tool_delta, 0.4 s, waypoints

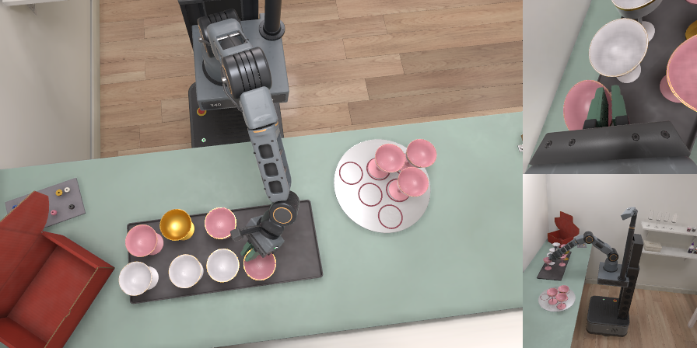R -28 1051 58, -48 67 -56, -59 22 77, 10. Base. Camera 1165, 0 96 26, 100 0 0

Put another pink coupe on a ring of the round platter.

R511492482501500498490 B500500500
